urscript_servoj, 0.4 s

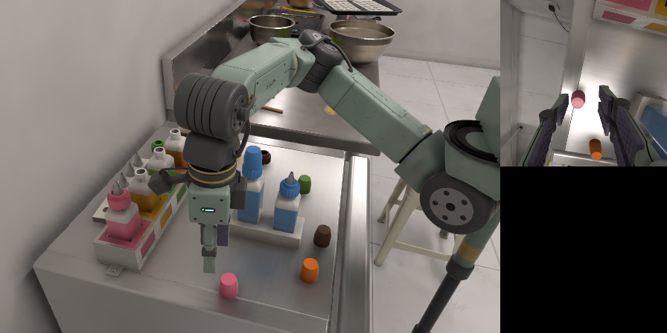R joints 31 111 -75 109 -65 96 70, 608 206 89, 1 0 -100, 22 -98 0, 44. Torso joints 572. Base. Camera 466 581 538, 19 -79 -58, -96 -26 5
servoj([0.5461, 1.9422, -1.3035, 1.9103, -1.1407, 1.6802, 1.2200])
rq_move(161)
set_torso([0.572])
set_base([0.000, 0.000, 0.0000])

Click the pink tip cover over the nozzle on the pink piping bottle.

servoj([0.5444, 1.9077, -1.3160, 2.0078, -1.1533, 1.6478, 1.1980])
